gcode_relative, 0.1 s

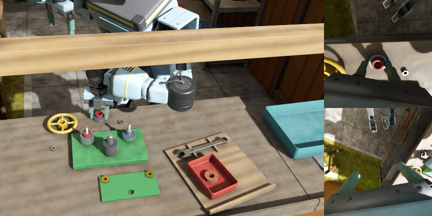R 347 -112 1124, 0 0 -100, 0 100 0, 110. L 426 180 886, 1 0 -100, -63 77 -1, 45. Base. Camera 1189 995 1848, -64 -44 -63, -62 78 10

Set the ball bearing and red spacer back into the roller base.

T2 G91 G1 X0.6 Y6.1 Z15.0 A0.0 B0.0 C0.0 S35.1
